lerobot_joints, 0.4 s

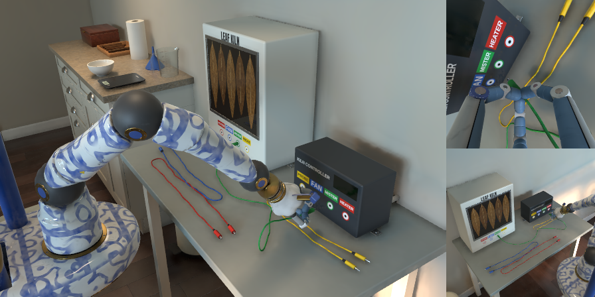R joints 62 47 42 106 144 -2 -6, 625 -223 65, 68 4 -73, -73 -1 -68, 1, tips 0 -8 131, 7 3 133, -10 4 133. Torso joints 537. Base. Camera -9 -946 758, 42 78 -46, 87 -50 -5
{"j1.pos": 62.1, "j2.pos": 46.7, "j3.pos": 41.8, "j4.pos": 105.6, "j5.pos": 144.1, "j6.pos": -1.9, "j7.pos": -5.7, "grip.pos": 1, "thumb_x.pos": 0.0, "thumb_y.pos": -7.5, "thumb_z.pos": 130.7, "index_x.pos": 7.4, "index_y.pos": 3.0, "index_z.pos": 133.3, "middle_x.pos": -9.7, "middle_y.pos": 3.6, "middle_z.pos": 133.0, "t1.pos": 537.4, "forward.pos": 0.0, "left.pos": 0.0, "turn_left.pos": 0.0}

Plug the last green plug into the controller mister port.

{"j1.pos": 53.5, "j2.pos": 48.3, "j3.pos": 34.5, "j4.pos": 99.9, "j5.pos": 145.6, "j6.pos": -0.6, "j7.pos": -2.4, "grip.pos": 0, "thumb_x.pos": 0.0, "thumb_y.pos": -0.8, "thumb_z.pos": 126.3, "index_x.pos": -7.6, "index_y.pos": -4.2, "index_z.pos": 120.9, "middle_x.pos": 5.1, "middle_y.pos": -2.5, "middle_z.pos": 121.6, "t1.pos": 537.5, "forward.pos": 0.1, "left.pos": 0.0, "turn_left.pos": 0.0}
